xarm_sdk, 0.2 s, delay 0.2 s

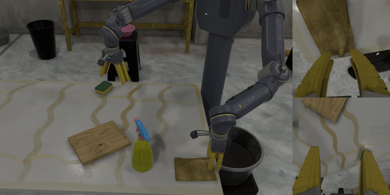R 710 -205 203, 0 0 -100, 10 -100 0, 110. L 726 372 32, 0 0 -100, -85 -53 0, 51. Camera 1504 650 902, -63 -52 -57, -64 77 0
right.set_servo_cartesian([710.4, -204.8, 202.6, -180.0, 0.0, 5.5])
right.set_gripper_position(849)
left.set_servo_cartesian([726.2, 371.8, 32.0, -179.8, -0.2, -57.9])
left.set_gripper_position(392)

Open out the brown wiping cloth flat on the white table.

left.set_servo_cartesian([720.4, 374.6, 32.1, -179.8, -0.2, -52.2])
left.set_gripper_position(386)
